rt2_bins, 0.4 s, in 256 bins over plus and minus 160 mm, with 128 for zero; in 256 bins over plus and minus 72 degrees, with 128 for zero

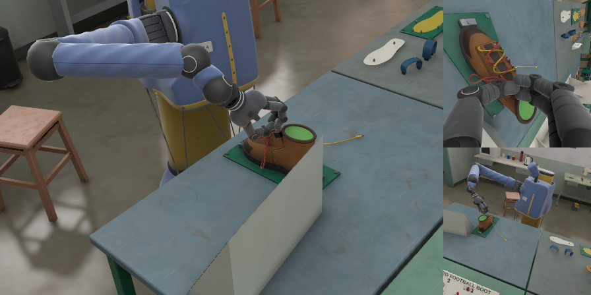R 763 -140 955, -6 68 -73, 13 73 67, 0, tips 0 -7 158, 15 2 159, -15 7 160. Base. Camera 1942 -880 1911, -73 35 -59, 49 87 -9

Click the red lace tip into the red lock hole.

0 130 129 125 128 128 128 255 128 125 130 128 130 129 128 131 129 128 128 128
